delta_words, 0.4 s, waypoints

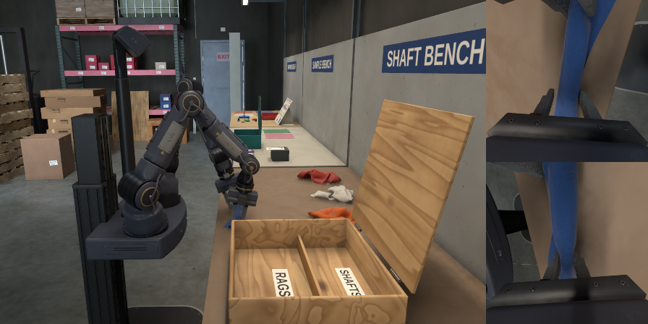R -28 554 1369, -22 98 0, 98 22 0, 26. L -31 540 1511, 31 95 0, -95 31 -2, 50. Base. Camera 1374, 0 23 97, 100 1 0

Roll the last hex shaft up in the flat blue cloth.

R down 1 tipright 1 close 10 L up 15 near 1 tipleft 11 B500500500
